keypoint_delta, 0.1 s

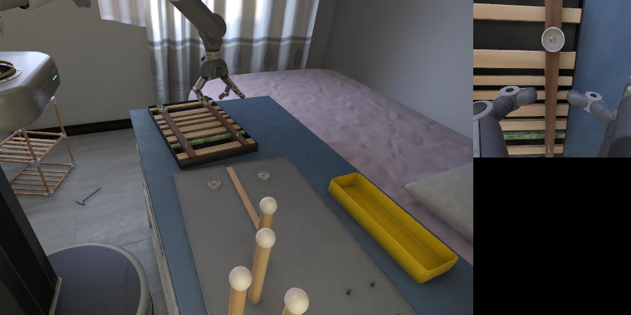R -61 498 1121, 5 100 2, 90 -5 44, 43, tips 0 -34 158, 30 120 161, 0 32 160, -30 119 162. Base. Camera 1366, 4 57 82, 100 -7 0

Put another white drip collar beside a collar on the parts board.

R477503549496501497503500502t500500500i500504496m500500500r500506494 B500500500
